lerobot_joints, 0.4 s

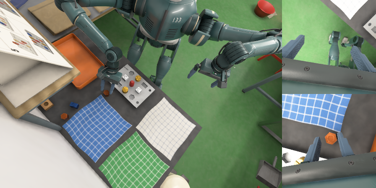R joints 110 40 -115 115 -112 65 81, 508 -149 60, 50 0 -86, 1 -100 0, 39. L joints 150 58 -123 114 -56 97 -131, 356 270 237, 0 0 -100, 0 -100 0, 110. Torso joints 254. Base. Camera 769 12 800, -39 2 -92, -33 93 16
{"right_j1.pos": 109.6, "right_j2.pos": 39.8, "right_j3.pos": -115.2, "right_j4.pos": 114.7, "right_j5.pos": -112.4, "right_j6.pos": 65.1, "right_j7.pos": 81.4, "right_grip.pos": 36, "left_j1.pos": 149.6, "left_j2.pos": 58.0, "left_j3.pos": -123.1, "left_j4.pos": 114.0, "left_j5.pos": -56.0, "left_j6.pos": 96.9, "left_j7.pos": -130.9, "left_grip.pos": 100, "t1.pos": 254.4, "forward.pos": 0.0, "left.pos": 0.0, "turn_left.pos": 0.0}

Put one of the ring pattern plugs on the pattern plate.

{"right_j1.pos": 107.4, "right_j2.pos": 40.1, "right_j3.pos": -116.1, "right_j4.pos": 114.5, "right_j5.pos": -115.3, "right_j6.pos": 63.4, "right_j7.pos": 81.4, "right_grip.pos": 36, "left_j1.pos": 149.6, "left_j2.pos": 58.0, "left_j3.pos": -123.1, "left_j4.pos": 114.0, "left_j5.pos": -56.1, "left_j6.pos": 96.9, "left_j7.pos": -130.9, "left_grip.pos": 100, "t1.pos": 254.4, "forward.pos": 0.0, "left.pos": 0.0, "turn_left.pos": 0.0}
